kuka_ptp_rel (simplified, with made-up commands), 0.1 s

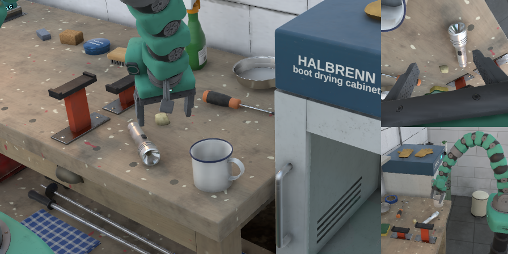R joints 5 9 13 29 -1 9 -74, 538 5 130, 22 34 -91, -83 56 0, 90. Torso joints 417. Camera -278 -814 769, 64 58 -50, 64 -76 -8

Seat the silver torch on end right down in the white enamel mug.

PTP_REL {A1 -0.51, A2 0.50, A3 2.34, A4 0.65, A5 -1.31, A6 -1.49, A7 -2.19}
GRIP(77.5)
